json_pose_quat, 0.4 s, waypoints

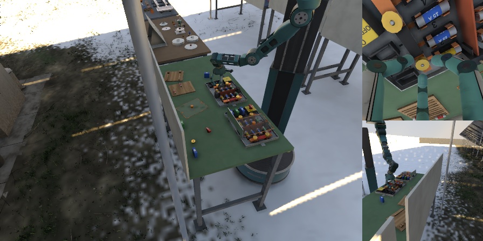R 67 -460 910, 12 -4 -99, 96 -24 13, 36, tips 0 -26 153, 23 13 152, -23 13 153. Base. Camera 1405 71 1890, -60 -41 -69, -50 86 -9
{"arm": {"position": [0.067, -0.460, 0.910], "rotation": [0.052, 0.787, 0.613, 0.039], "gripper": 0.036, "thumb": [0.000, -0.026, 0.153], "index": [0.023, 0.013, 0.152], "middle": [-0.023, 0.013, 0.153]}, "base": [0.000, 0.000, 0.000]}

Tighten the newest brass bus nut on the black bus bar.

{"arm": {"position": [0.067, -0.459, 0.904], "rotation": [0.031, 0.509, 0.858, 0.052], "index": [0.023, 0.014, 0.152]}}
